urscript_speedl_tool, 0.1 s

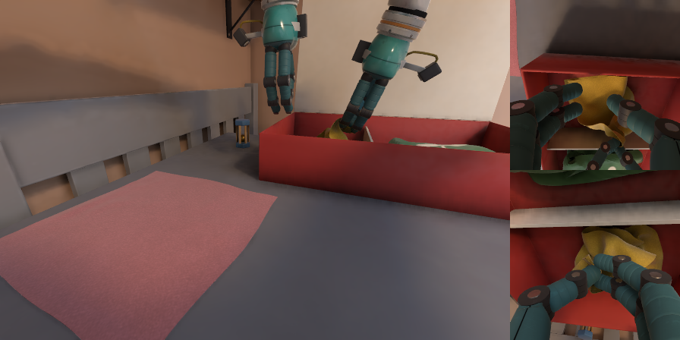R 185 78 437, -21 94 26, -40 16 -90, 0, tips 0 -3 141, 12 7 145, -12 5 145. L 56 40 435, 10 99 2, 34 -6 94, 25, tips 0 21 145, 12 -21 146, -12 -21 146. Base. Head 8 22. Camera 965, 0 37 93, 100 0 0

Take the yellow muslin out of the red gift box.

speedl(in_tool([0.000, 0.000, 0.000, 0.00, 0.00, 0.00]), a=5) # right
rq_move(255) # right
set_thumb([0.000, 0.000, 0.000]) # right
set_index([0.000, 0.000, 0.000]) # right
set_middle([0.000, 0.000, 0.000]) # right
speedl(in_tool([-0.071, -0.005, 0.050, 0.06, 0.03, -0.01]), a=5) # left
rq_move(204) # left
set_thumb([0.000, 0.000, 0.000]) # left
set_index([0.000, 0.000, 0.000]) # left
set_middle([0.000, 0.000, 0.000]) # left
set_base([0.000, 0.000, 0.00])
set_head([0.00, 0.00])
